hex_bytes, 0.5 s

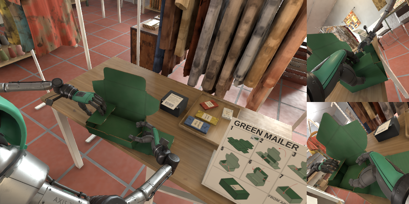R -32 637 517, -92 18 35, 36 -2 93, 59, tips 19 8 124, 23 83 125, 8 82 126, -10 40 66, -22 39 59. L -223 634 606, 54 83 -17, -80 56 22, 56, tips 15 -10 124, 21 -81 125, 4 -82 126, -12 -77 122, -28 -78 109. Base. Camera 714, 5 66 75, 100 -7 0

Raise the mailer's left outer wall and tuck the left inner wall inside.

7FC8437FA7F78017D0A828038C07F18027A08017FF7A87F38017FF7BF8027FF7DA8008008008008008006EC800800800800800800800800800800800800800800800800800800
